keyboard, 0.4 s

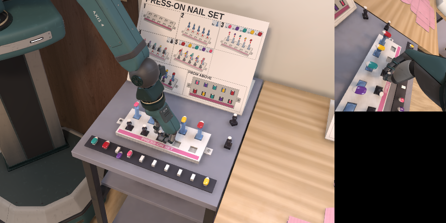R -2 799 686, -25 93 27, 74 36 -56, 8, tips 15 35 125, 24 58 127, 7 59 126. Base. Camera 828, 2 72 70, 100 -2 0

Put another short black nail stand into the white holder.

> d9 r34 s1 q1 z27 thumb 0 -13 -1 index 0 13 -1 middle 0 11 0
